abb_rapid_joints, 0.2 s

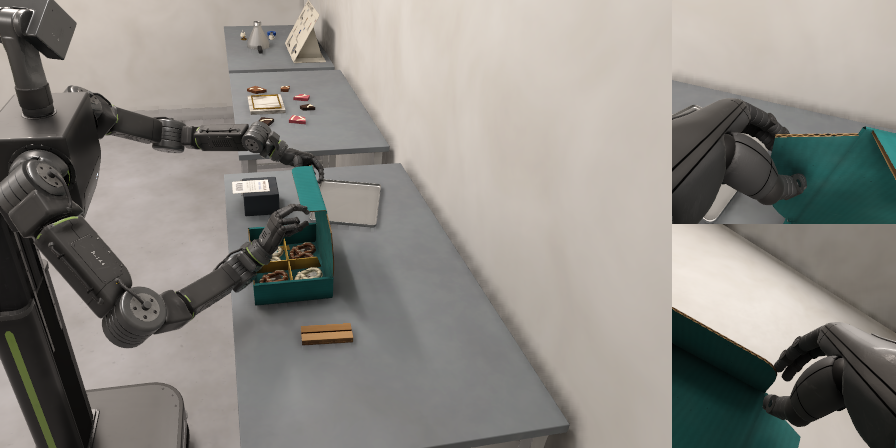R joints 39 37 -69 92 -97 -61 139, 606 -115 241, 97 25 4, -3 -3 100, 23, tips 13 24 104, 19 61 105, 6 59 105, -9 35 50, -18 34 45. L joints 46 39 -44 90 40 -43 83, 671 160 192, 34 -71 -62, -90 -43 0, 24, tips 13 -21 104, 20 -58 105, 5 -57 105, -8 -34 55, -18 -33 50. Torso joints 798. Base. Camera 458 -1228 945, 17 83 -54, 98 -18 3
T_ROB_R: MoveAbsJ [39.1,37.0,-68.6,91.8,-97.0,-61.1,138.7], vmax, fine, tool0;
T_ROB_R: g_MoveTo 23.5;
T_ROB_R: Set_thumb [12.9,24.0,104.1];
T_ROB_R: Set_index [19.4,61.1,105.5];
T_ROB_R: Set_middle [6.3,59.0,104.8];
T_ROB_R: Set_ring [-8.8,34.6,49.8];
T_ROB_R: Set_little [-18.5,33.6,45.5];
T_ROB_L: MoveAbsJ [46.1,39.2,-44.4,89.9,40.5,-43.3,83.1], vmax, fine, tool0;
T_ROB_L: g_MoveTo 24.1;
T_ROB_L: Set_thumb [12.9,-20.9,104.2];
T_ROB_L: Set_index [20.0,-57.8,105.1];
T_ROB_L: Set_middle [4.9,-57.4,105.1];
T_ROB_L: Set_ring [-8.1,-34.3,55.1];
T_ROB_L: Set_little [-17.6,-33.1,49.6];
Set_torso [797.6];
Set_base [0.0,0.0,0.0];

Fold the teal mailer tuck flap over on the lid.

T_ROB_R: MoveAbsJ [33.6,38.7,-61.1,105.4,-75.2,-60.3,122.3], vmax, fine, tool0;
T_ROB_R: g_MoveTo 26.3;
T_ROB_R: Set_thumb [12.6,21.6,104.1];
T_ROB_R: Set_index [19.1,61.0,103.9];
T_ROB_R: Set_middle [5.3,59.0,104.9];
T_ROB_R: Set_ring [-8.8,35.1,52.3];
T_ROB_R: Set_little [-17.6,33.1,48.2];
T_ROB_L: MoveAbsJ [46.1,39.3,-44.4,89.8,40.5,-43.2,83.0], vmax, fine, tool0;
T_ROB_L: g_MoveTo 24.3;
T_ROB_L: Set_thumb [13.0,-20.6,104.2];
T_ROB_L: Set_index [20.0,-58.0,105.1];
T_ROB_L: Set_middle [4.9,-57.5,105.2];
T_ROB_L: Set_ring [-8.2,-34.2,54.7];
T_ROB_L: Set_little [-17.4,-33.1,49.7];
Set_base [0.2,0.0,0.0];
